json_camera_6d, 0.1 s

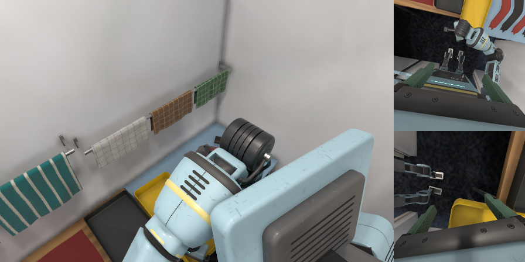R -29 499 934, -10 83 55, -91 -30 29, 110. L 81 171 563, -2 72 70, 73 -47 50, 110. Base. Camera 1099, 2 -72 -70
{"right": {"position": [-0.029, 0.499, 0.934], "rotation": [-0.403, 0.470, -0.785, -0.910, -0.297, 0.289], "gripper": 0.110}, "left": {"position": [0.081, 0.171, 0.563], "rotation": [-0.687, -0.517, 0.510, 0.726, -0.468, 0.503], "gripper": 0.110}, "base": [0.000, 0.000, 0.000]}

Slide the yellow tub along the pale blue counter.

{"right": {"position": [-0.011, 0.493, 0.941], "rotation": [-0.452, 0.452, -0.769, -0.885, -0.332, 0.326], "gripper": 0.098}, "left": {"position": [0.081, 0.171, 0.563], "rotation": [-0.687, -0.518, 0.510, 0.726, -0.468, 0.503], "gripper": 0.110}, "base": [0.000, 0.000, 0.000]}
